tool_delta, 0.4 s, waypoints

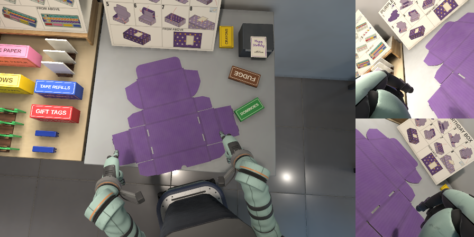R 158 847 66, 0 100 0, -24 0 97, 60, tips 13 -11 103, 13 88 104, 5 37 66. L -182 789 -1, 0 100 0, 24 0 -97, 60, tips 13 11 103, 13 -88 104, 5 -37 63. Base. Camera 1745, 0 98 19, 100 0 0

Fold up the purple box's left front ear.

R503506497499501490492t500507501i500493499m500500496 L501499504501500510492t500493501i500507499m500500500 B500500500
